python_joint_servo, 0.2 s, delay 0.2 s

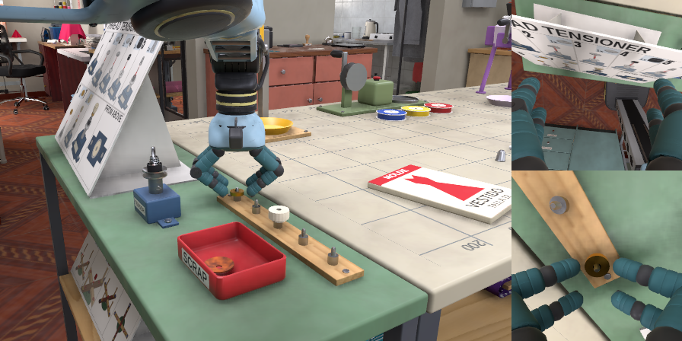R joints 91 4 -110 57 102 -74 -92, 554 -20 6, 0 -1 -100, -80 61 0, 27, tips 18 -22 109, 19 22 109, -19 22 109, -19 -21 109. L joints 144 42 -130 75 -55 101 -67, 498 313 329, 0 0 -100, 0 -100 0, 112, tips 19 66 131, 19 -66 131, -19 -66 131, -19 66 131. Torso joints 643. Camera 151 -556 272, 60 73 -32, 77 -63 0
right.servo_j([1.589, 0.074, -1.920, 0.995, 1.778, -1.296, -1.602])
right.gripper.move(0.027)
right.move_thumb(0.018, -0.022, 0.109)
right.move_index(0.019, 0.022, 0.109)
right.move_middle(-0.019, 0.022, 0.109)
right.move_ring(-0.019, -0.021, 0.109)
left.servo_j([2.511, 0.734, -2.265, 1.306, -0.952, 1.764, -1.178])
left.gripper.move(0.112)
left.move_thumb(0.019, 0.066, 0.131)
left.move_index(0.019, -0.066, 0.131)
left.move_middle(-0.019, -0.066, 0.131)
left.move_ring(-0.019, 0.066, 0.131)
torso.move(0.643)

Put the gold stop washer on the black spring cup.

right.servo_j([1.589, 0.076, -1.926, 0.997, 1.779, -1.285, -1.602])
right.gripper.move(0.025)
right.move_thumb(0.018, -0.019, 0.109)
right.move_index(0.019, 0.019, 0.109)
right.move_middle(-0.019, 0.019, 0.109)
right.move_ring(-0.019, -0.019, 0.109)
